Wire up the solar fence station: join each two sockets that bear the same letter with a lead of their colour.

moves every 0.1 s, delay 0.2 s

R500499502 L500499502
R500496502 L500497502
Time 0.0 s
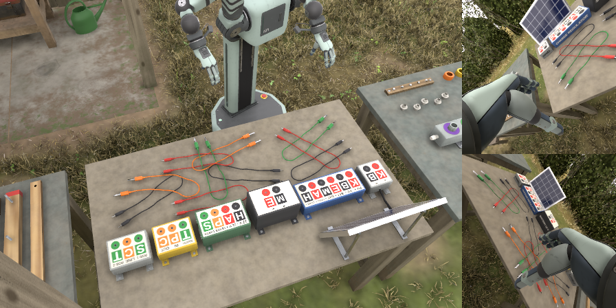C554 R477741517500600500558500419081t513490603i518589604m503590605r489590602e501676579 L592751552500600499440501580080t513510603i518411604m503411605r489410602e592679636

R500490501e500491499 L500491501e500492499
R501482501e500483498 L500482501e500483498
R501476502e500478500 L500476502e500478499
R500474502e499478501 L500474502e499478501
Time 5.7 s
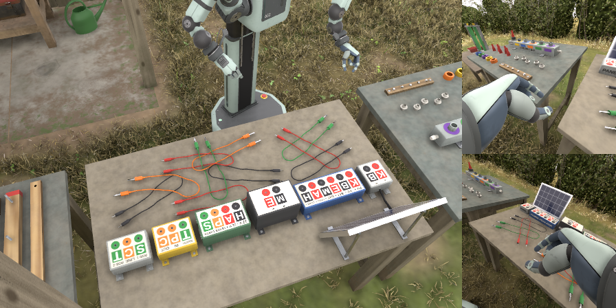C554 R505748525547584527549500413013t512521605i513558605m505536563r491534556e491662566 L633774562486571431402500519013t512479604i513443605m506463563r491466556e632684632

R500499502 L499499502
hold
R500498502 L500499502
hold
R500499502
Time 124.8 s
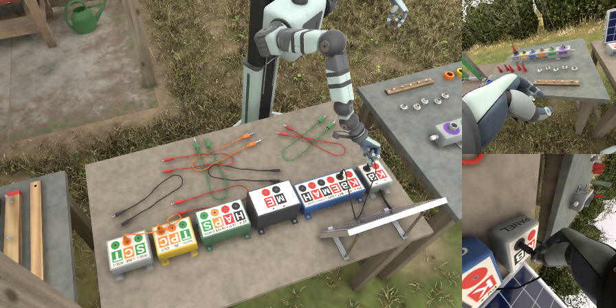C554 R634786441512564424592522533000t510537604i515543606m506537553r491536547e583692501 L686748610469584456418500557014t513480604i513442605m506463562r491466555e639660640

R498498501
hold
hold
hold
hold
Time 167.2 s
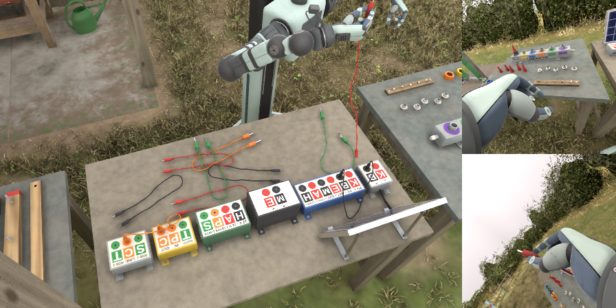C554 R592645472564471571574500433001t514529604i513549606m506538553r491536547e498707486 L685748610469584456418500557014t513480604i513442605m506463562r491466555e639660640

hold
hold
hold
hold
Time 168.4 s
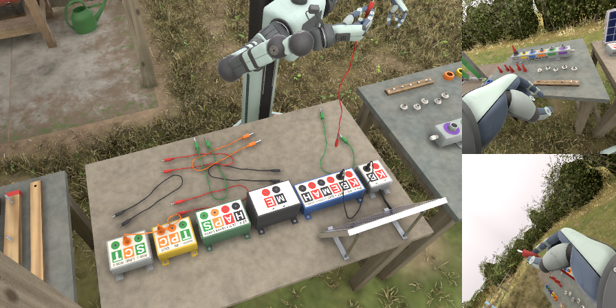C554 R592645472564471571574500433001t514529604i513549606m506538553r491536547e498707486 L685748610469584456418500557014t513480604i513442605m506463562r491466555e639660640

hold
hold
hold
hold
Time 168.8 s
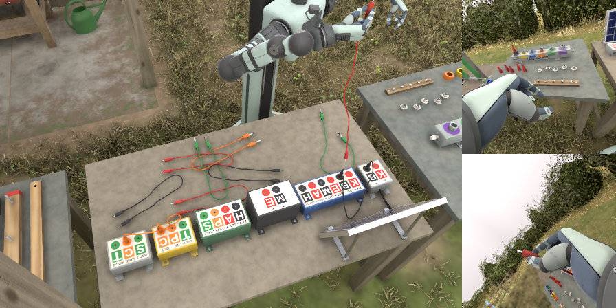C554 R592645472564471571574500433001t514529604i513549606m506538553r491536547e498707486 L685748610469584456418500557014t513480604i513442605m506463562r491466555e639660640

hold
hold
hold
hold
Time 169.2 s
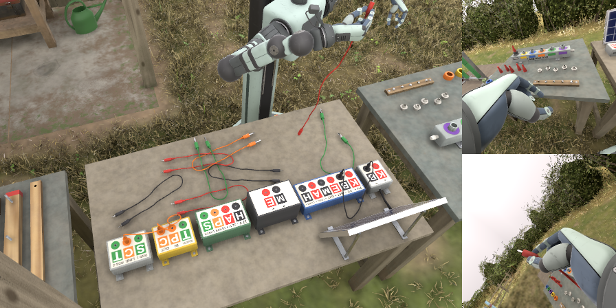C554 R592645472564471571574500433001t514529604i513549606m506538553r491536547e498707486 L685748610469584456418500557014t513480604i513442605m506463562r491466555e639660640

hold
hold
hold
hold
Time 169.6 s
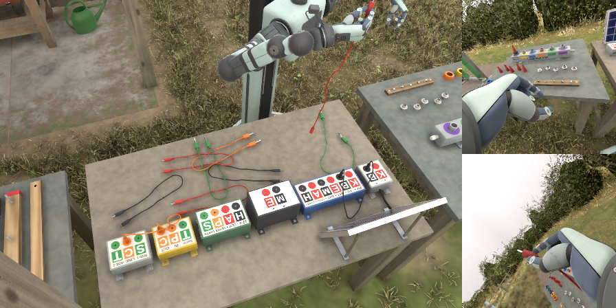C554 R592645472564471571574500433001t514529604i513549606m506538553r491536547e498707486 L685748610469584456418500557014t513480604i513442605m506463562r491466555e639660640

hold
hold
hold
hold
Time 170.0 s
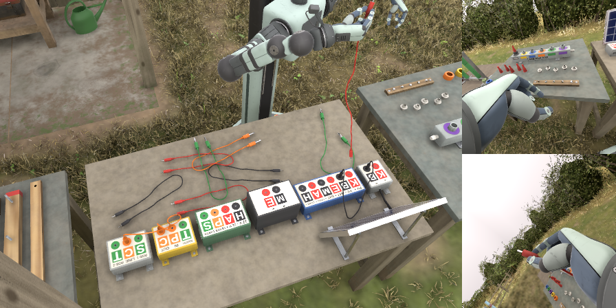C554 R592645472564471571574500433001t514529604i513549606m506538553r491536547e498707486 L685748610469584456418500557014t513480604i513442605m506463562r491466555e639660640

hold
hold
hold
hold
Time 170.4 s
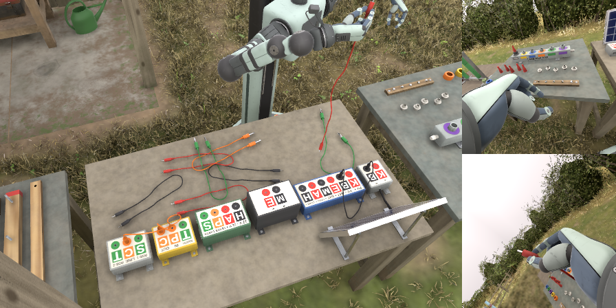C554 R592645472564471571574500433001t514529604i513549606m506538553r491536547e498707486 L685748610469584456418500557014t513480604i513442605m506463562r491466555e639660640

hold
hold
hold
hold
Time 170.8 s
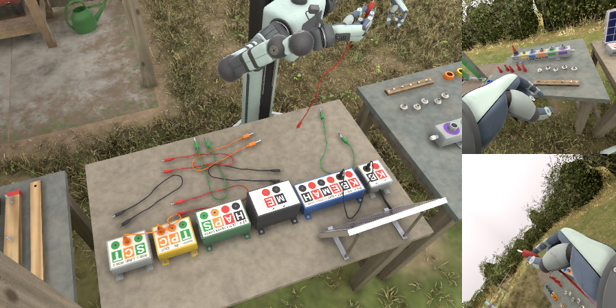C554 R592645472564471571574500433001t514529604i513549606m506538553r491536547e498707486 L685748610469584456418500557014t513480604i513442605m506463562r491466555e639660640

hold
Rt503512497
hold
hold
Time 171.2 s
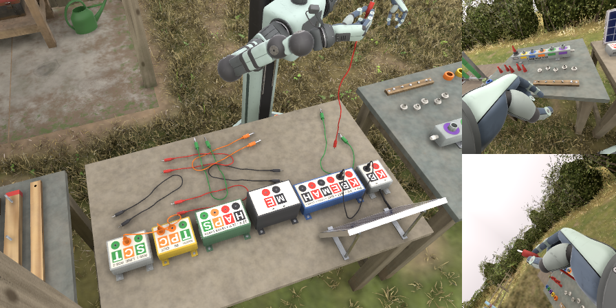C554 R592645472564471571574500433002t514529604i513549606m506538553r491536547e498707486 L685748610469584456418500557014t513480604i513442605m506463562r491466555e639660640

hold
hold
Rt500512496i502487495
hold
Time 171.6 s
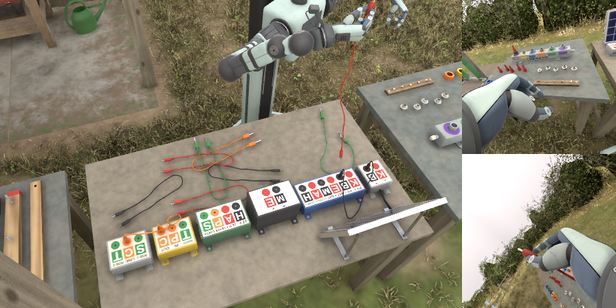C554 R592645472564471571574500433002t516529605i513549606m506538553r491536547e498707486 L685748610469584456418500557014t513480604i513442605m506463562r491466555e639660640

hold
hold
hold
hold
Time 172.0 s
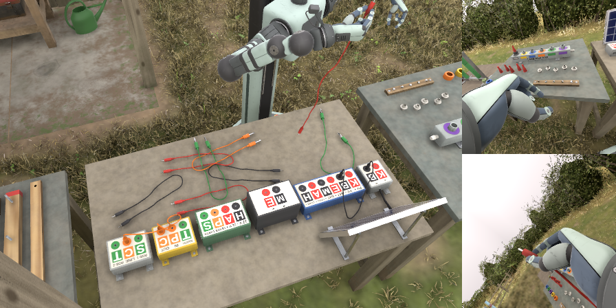C554 R592645472564471571574500433002t516529605i513549606m506538553r491536547e498707486 L685748610469584456418500557014t513480604i513442605m506463562r491466555e639660640

hold
hold
hold
hold
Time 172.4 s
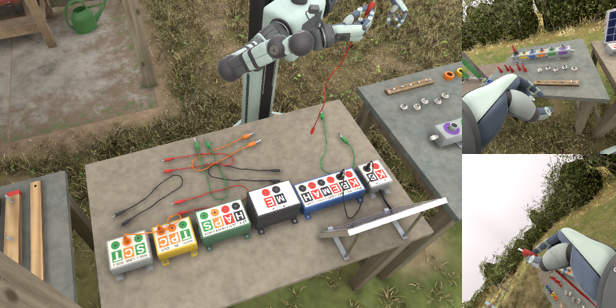C554 R592645472564471571574500433002t516529605i513549606m506538553r491536547e498707486 L685748610469584456418500557014t513480604i513442605m506463562r491466555e639660640

hold
Rt499512495
hold
hold
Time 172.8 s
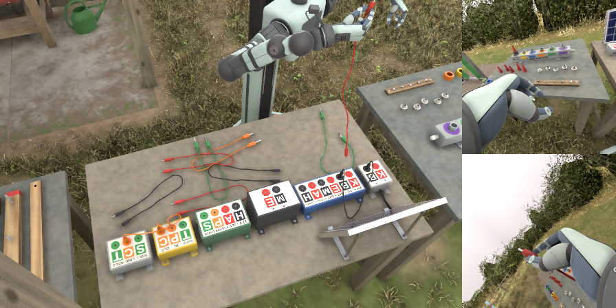C554 R592645472564471571574500433002t515529605i513549606m506538553r491536547e498707486 L685748610469584456418500557014t513480604i513442605m506463562r491466555e639660640

hold
hold
hold
hold
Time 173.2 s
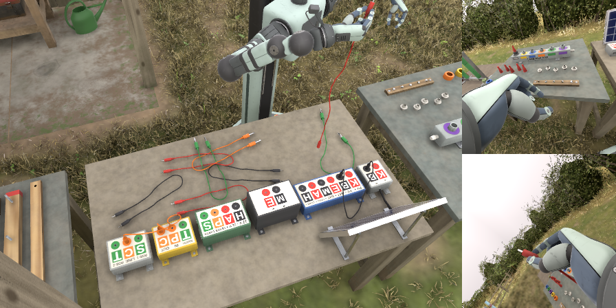C554 R592645472564471571574500433002t514529604i513548606m506538553r491536547e498707486 L685748610469584456418500557014t513480604i513442605m506463562r491466555e639660640

hold
hold
hold
hold
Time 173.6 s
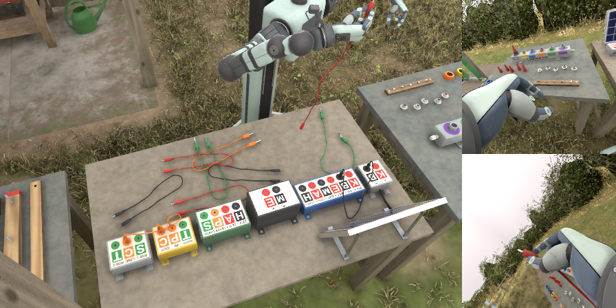C554 R592645472564471571574500433002t514529604i513548606m506538553r491536547e498707486 L685748610469584456418500557014t513480604i513442605m506463562r491466555e639660640

hold
hold
hold
R498499503500499500500
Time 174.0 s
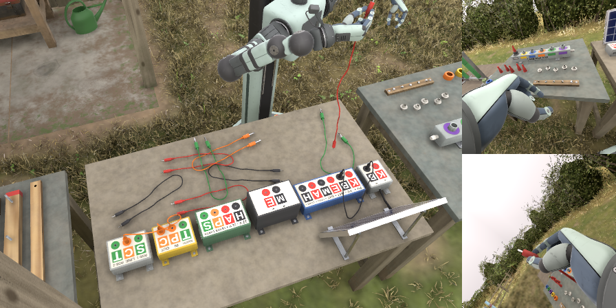C554 R592645472564471571574500433002t514529604i513548606m506538553r491536547e498707486 L685748610469584456418500557014t513480604i513442605m506463562r491466555e639660640

R492500511500498500500
R485501520500496500500
R476503531500493500500
R470506538499491501500
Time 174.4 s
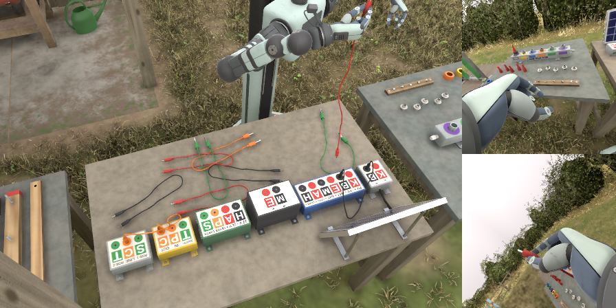C554 R589645476561470573577500436002t514529604i513548606m506538553r491536547e496709486 L685748610469584456418500557014t513480604i513442605m506463562r491466555e639660640

R471516538495491504500
R476526532491490506500t501515495i503485494
R484533521487491508500t501517494i503482492
R491536511485493509500t501520493i503480491
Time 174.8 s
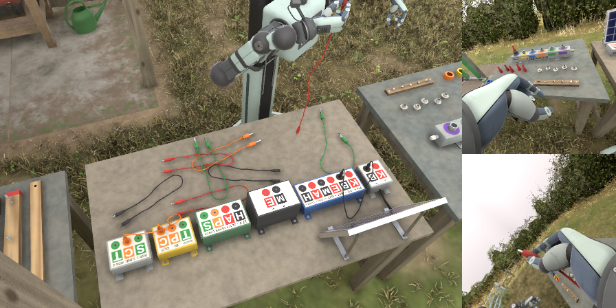C554 R577652491552478582585500447002t514529604i514548606m506538553r491536547e490718489 L685748611470584456418500557014t513480604i513442605m506463562r491466555e639660640

R497538505484494509500t502522491i501478489
R500538501483494508500t506524490i499476487
R501536498483494508500t509524489
R502534497483495508500
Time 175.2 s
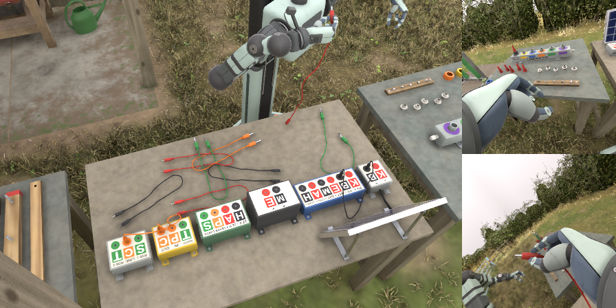C554 R575669494545504589589500455000t509530604i515547606m506538553r491536547e489720489 L685748610469584456418500557014t513480604i513442605m506463562r491466555e639660640

R504533496483495507500
R505532495483495507500
R505531494482495507500e511485494
R505530494482495507500
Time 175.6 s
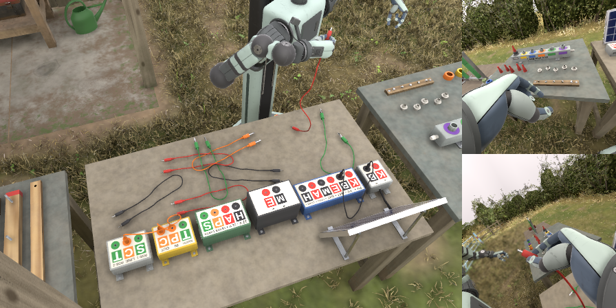C554 R577685492537530588592499462001t516529604i513547605m506538553r491536547e491716488 L685748610469584456418500557014t513480604i513442605m506463562r491466555e639660640

R506531494482495506500
R506529493482495505500t500523490i504479489
R506529493482495505500t499520492i504480491
R506529493481495505500t499522490i504478489
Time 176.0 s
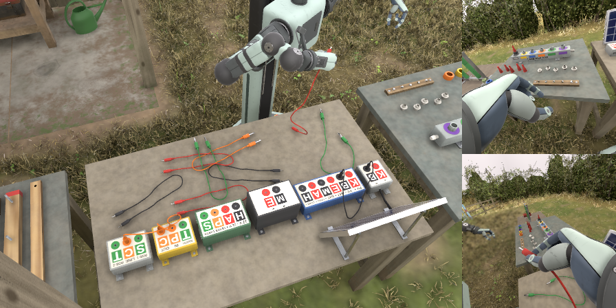C554 R579699488527555579595499469000t518530604i513547605m506538553r491536547e496710486 L685748610469584456418500557014t513480604i513442605m506463562r491466555e639660640

R506529493481495505500t499520492i504480491
R507529492482495505500t499518493i504482492
R508529492482495504500t498511497i502488496r500500499
R508528492482495504500t498511496
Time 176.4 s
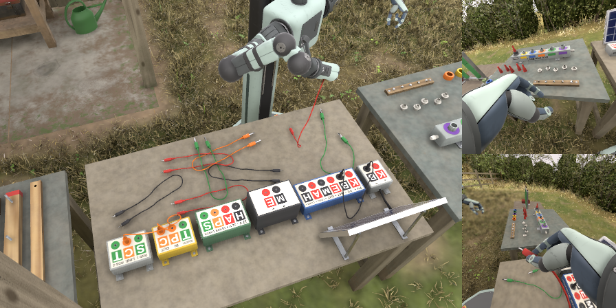C554 R582713484517576563597499476001t517529604i513548605m506538553r491536547e499706485 L685748611469584456418500557014t513480604i513442605m506463562r491466555e639660640

R508527491482496503500
R509526490482496503500t500512496
R509527490482495503500
R510526490482495502500
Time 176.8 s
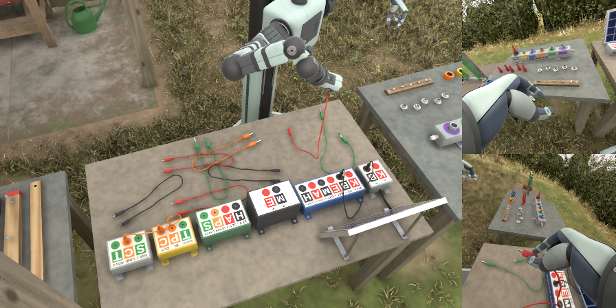C554 R586725479508591541598499483001t514529604i513548606m506538553r491536546e502705484 L685748611469584456418500557014t513480604i513442605m506463562r491466555e639660640

R511526489482495501500
R511525488481495501500
R511525487481496501500t501513496i503486495
R512524487482496501500t501516494i503484493
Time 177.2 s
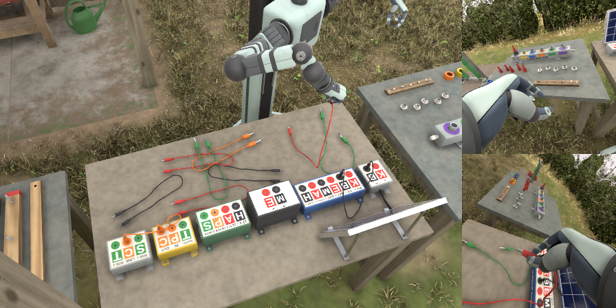C554 R590737473503599515600498491001t514529605i513548606m506538553r491536546e504704483 L685748611469584456418500557014t513480604i513442605m506463562r491466555e639660640

R513524487482495500500t501514495i502486494
R514523486482495500500
R514523485482496500500t501516494i502485493
R514523484482496499500t501514495i502487495
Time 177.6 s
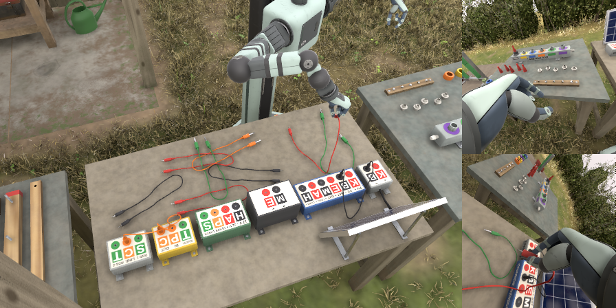C554 R596748465502599488600498498001t514529605i514548606m506538553r491536546e507705482 L685748611469584456418500557014t513480604i513442605m506463562r491466555e639660640

R515523483481495499500t502516494i503485494
R515522483481495499500t502519493i503482493
R515523482482495498500t502521492i504479491
R515525481482496497500t502523490i502477488
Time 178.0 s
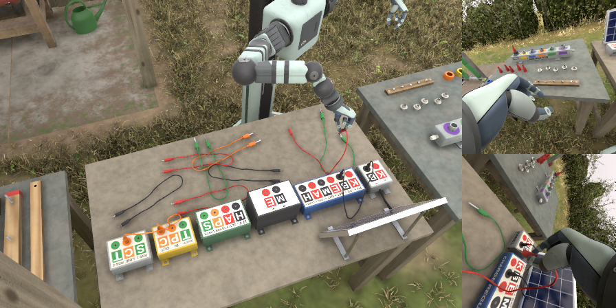C554 R603758457504592461600498505001t514529604i516548606m506538553r491536546e511706480 L685748611469584456418500557014t513480604i513442605m506463562r491466555e639660640

R516527479482496497500t504524489i502474486
R516529478482495497500i504475487
R514533476485496497500t505525489e514519492
R512535474488497497500
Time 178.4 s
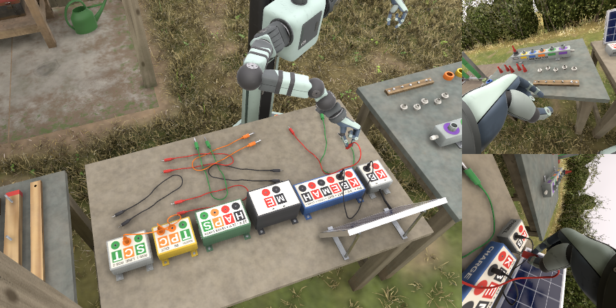C554 R610769447510578438599498512000t513530604i514547605m506538553r491536546e515710477 L685748611469584456418500557014t513480604i513442605m506463562r491466555e639660640

R508532477493498498500
R504526482
R502514491t504522491i503479490
Rt504514495i502486495
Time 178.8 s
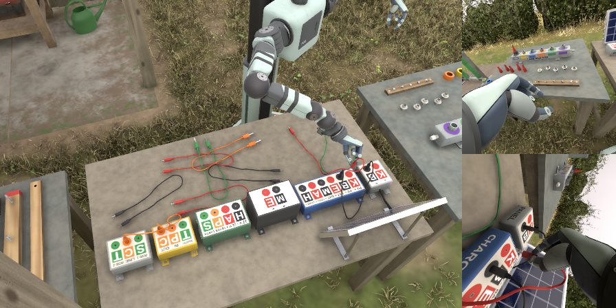C554 R614783436513570430599497515000t514530604i514547606m506538553r491536546e521717475 L685748610469584456418500557014t513480604i513442605m506463562r491466555e639660640

Rt503511496i501489496
Ri501488495
hold
hold
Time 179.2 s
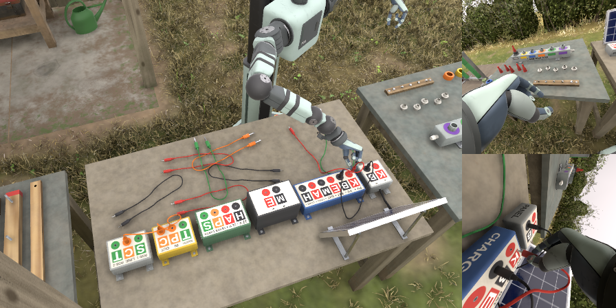C554 R615784435513570430599497515001t516530604i514548606m506538553r491536546e522717474 L685748611469584456418500557014t513480604i513442605m506463562r491466555e639660640

R500499500
hold
R499499500
hold
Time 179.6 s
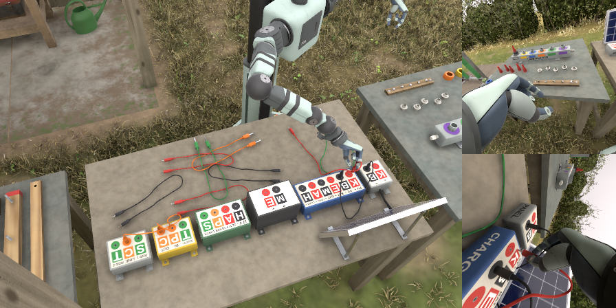C554 R615784435513570430599497515001t516530604i514548606m506538553r491536546e522717474 L685748611469584456418500557014t513480604i513442605m506463562r491466555e639660640

hold
hold
Rt499511496
hold
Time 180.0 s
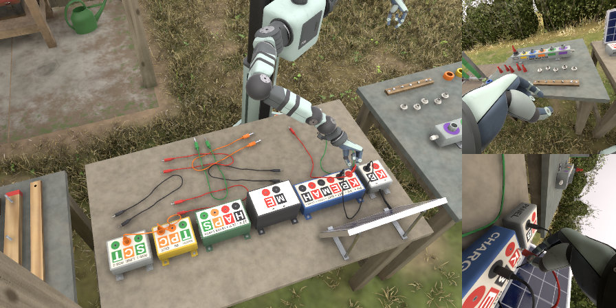C554 R615784435513570430599497515001t516530604i514548606m506538553r491536546e522717474 L685748611469584456418500557014t513480604i513442605m506463562r491466555e639660640

R499499501499500500500
R498501502497500502500
R497503504494500505500
R497504505493500506500
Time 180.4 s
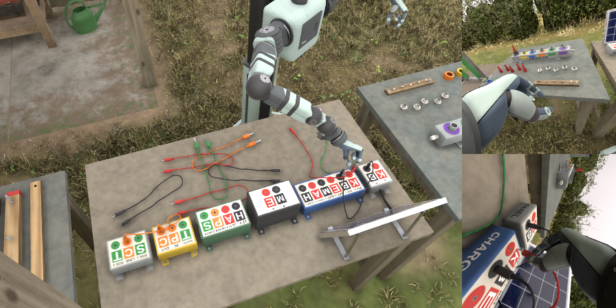C554 R614784435512569429599498515001t516529604i514548606m506538553r491536546e522717474 L685748611469584456418500557014t513480604i513442605m506463562r491466555e639660640

R497504504493500505500
R498502503496500503500
hold
hold
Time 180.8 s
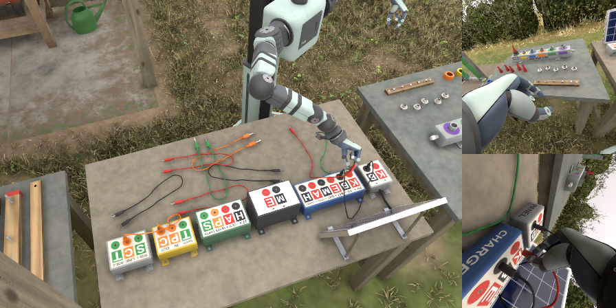C554 R613786436507564423599507515001t516529604i514548606m506538553r491536546e524717474 L685748611469584456418500557014t513480604i513442605m506463562r491466555e639660640

hold
R500500500499500500500
R500501500
R499502501
R499502501t499511497i502489496
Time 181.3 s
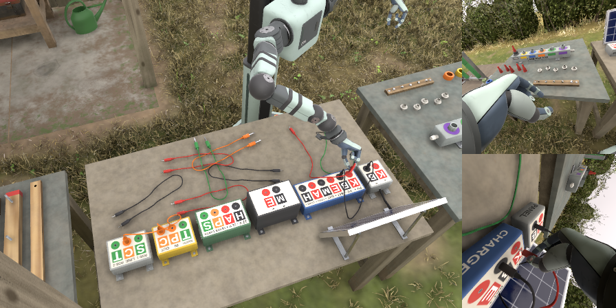C554 R614786436507563423599507515001t516529604i514548606m506538553r491536546e525717474 L685748611469584456418500557014t513480604i513442605m506463562r491466555e639660640

R499503501
R499504500
R499503500
Ri501489496
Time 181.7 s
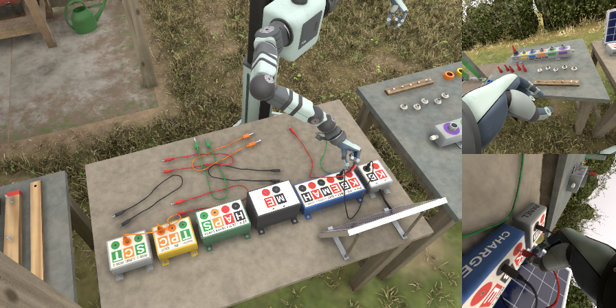C554 R614787436507563423599507515001t515529605i514548606m506538553r491536546e525717474 L685748611469584456418500557014t513480604i513442605m506463562r491466555e639660640

hold
hold
R498501501499500496500
R497502501498500493500t501512496i501488496
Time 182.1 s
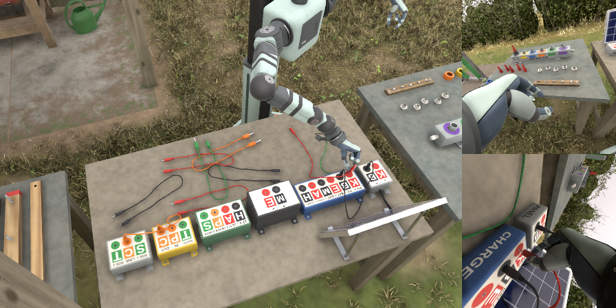C554 R614788436507563423599507515001t514529605i514548606m506538553r491536546e525717474 L685748611469584456418500557014t513480604i513442605m506463562r491466555e639660640

R497502501499500494500
R498502501500500496500t502514495i502485494
R499502501500500497500t502516494i503483493
R498503501500500498500t503518493i504481492
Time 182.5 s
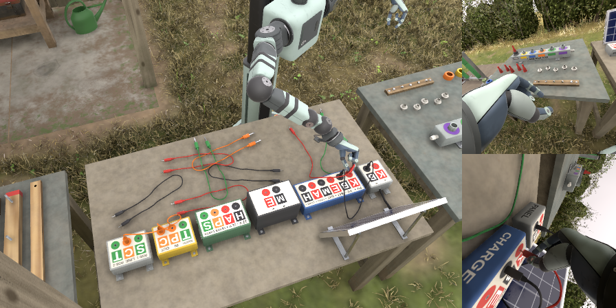C554 R613788437512561422599499515001t514530604i513548606m506538553r491536546e522720474 L685748611469584456418500557014t513480604i513442605m506463562r491466555e639660640

R498504501501500498500t503520492i504480491
R498505500501500498500t503522490i504478489
R499503500
R500500500500500499500
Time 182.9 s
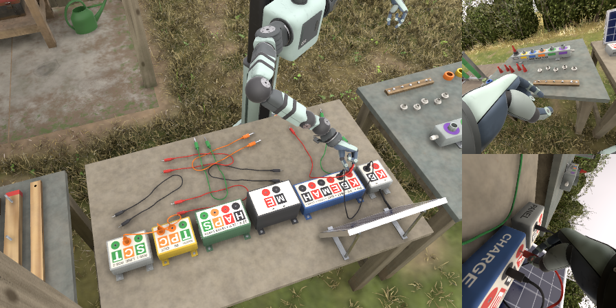C554 R613789437514561422599496515000t514530604i513548606m506538553r491536546e522721474 L685748611469584456418500557014t513480604i513442605m506463562r491466555e639660640

Rt503521491
hold
hold
R499499501t502511496i501488495
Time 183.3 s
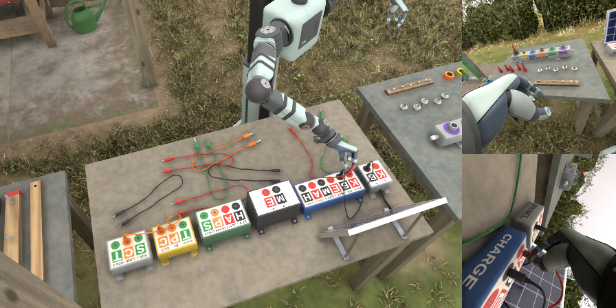C554 R613789437515561422599495515000t514531604i515548606m506538553r491536546e521721474 L685748611469584456418500557014t513480604i513442605m506463562r491466555e639660640

R499498500t499500500i500500501
R499498500t500499500i500501500
R499497500500500501500
R500496501499500505500t500499500i500500499
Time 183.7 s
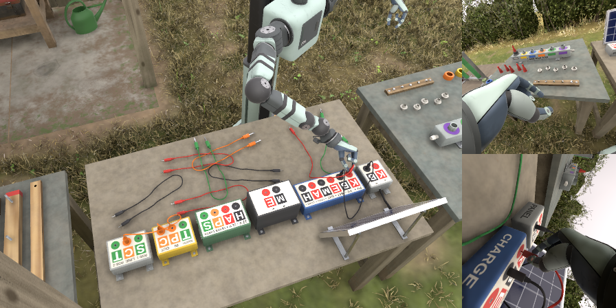C554 R613789437514561422599495515002t514529604i514550607m506538553r491536546e521721474 L685748611469584456418500557014t513480604i513442605m506463562r491466555e639660640

R501494500498500509500
R501493500498500511500t499495499i500504499e510492499
R500493499498500512500t499494500i499506499m500499504r500499504e512492499
R500493499498500512500t499495500m500500505r500497505e516489499
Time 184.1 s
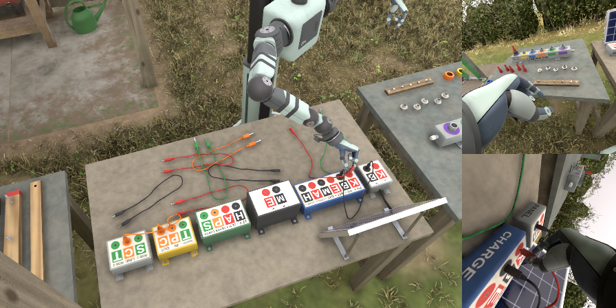C554 R613787436508561421599507515004t514528604i514551606m506538553r491536546e524718474 L685748611469584456418500557014t513480604i513442605m506463562r491466555e639660640

R500493499498500511500t499498500i499502500m500500505r500498506
R499496500499500507500t499500500m500500505r500499505
Rr500500504
R499499501m500499503
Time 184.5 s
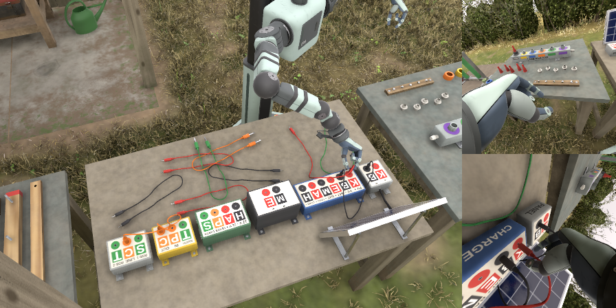C554 R613785436499559419597522514010t513523604i513556605m506537559r492533553e529714474 L685748611469584456418500557014t513480604i513442605m506463562r491466555e639660640

Rm499500502
Rt500501500
R500500500t500504500i500496500
hold
R500501500t500504500i500496500
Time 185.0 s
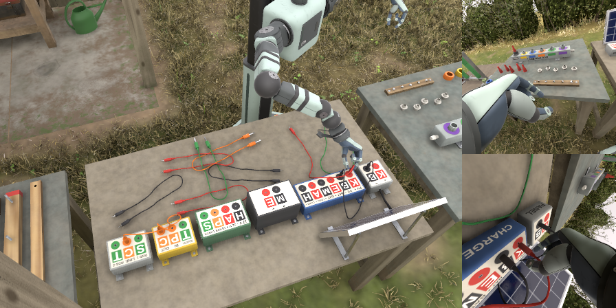C554 R613785436498559420596522514009t513524604i513555605m505536562r492534555e529714474 L685748611469584456418500557014t513480604i513442605m506463562r491466555e639660640

Rt500504500i500496500
Ri500496500
Rt500504500i500495500
Rt500504500i501495500
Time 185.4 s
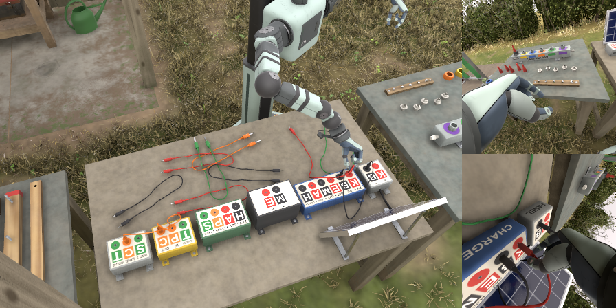C554 R613785436499559420597522514002t513529604i513550605m505537562r492534555e529714474 L685748611469584456418500557014t513480604i513442605m506463562r491466555e639660640

Rt500499500i501494500
R499499501t500505499i501494498
R499500501t501512496i502487495m501500498r500501498
R499503501t501519493i503482492m501500497r500500497
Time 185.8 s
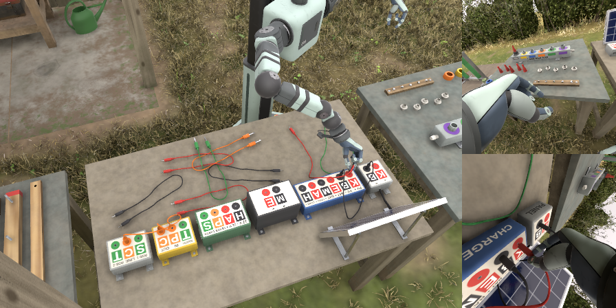C554 R613785436499559420597522514000t513529605i514548607m505537562r492534555e529714474 L685748611469584456418500557014t513480604i513442605m506463562r491466555e639660640

R498506502t502519493i504482492
R497509502t502517494i503483493m500500497r500500498
R496511501t502518493i503482492m500500497r500500498
R495514500r500500498
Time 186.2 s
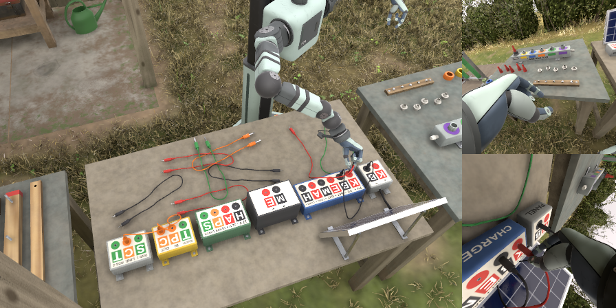C554 R613786436499559419597521514000t512531604i513546606m506537559r492534552e530715474 L685748611469584455418500557014t513480604i513442605m506463562r491466555e639660640

R494516499m500500497r500500498
R494516498r500500498
R492518499
R491518499m500500498r500501498
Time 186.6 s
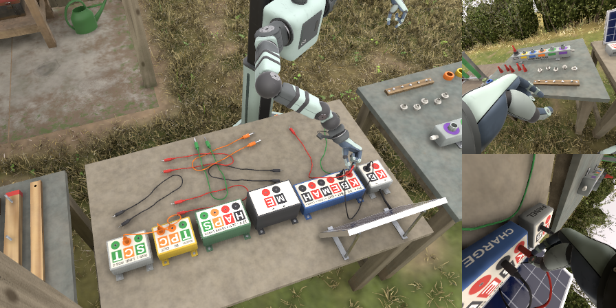C554 R614787437500558419597520514000t511531605i515545605m506537556r492534550e530716474 L685748611469584455418500557014t513480604i513442605m506463562r491466555e639660640

R490517498
R492513498
R494508498m500501499r500501499
R496503498
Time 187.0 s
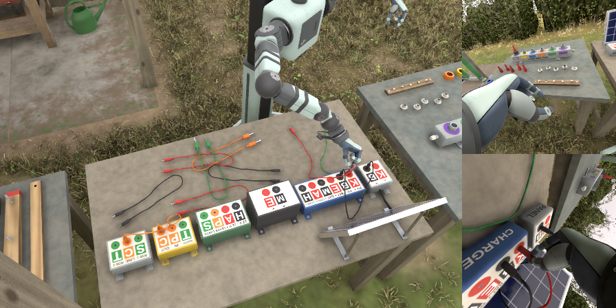C554 R614787437501558419597519514000t510530605i515544605m506537554r492535548e530716474 L685748611469584455418500557014t513480604i513442605m506463562r491466555e639660640

R497499498
R497499499
hold
hold
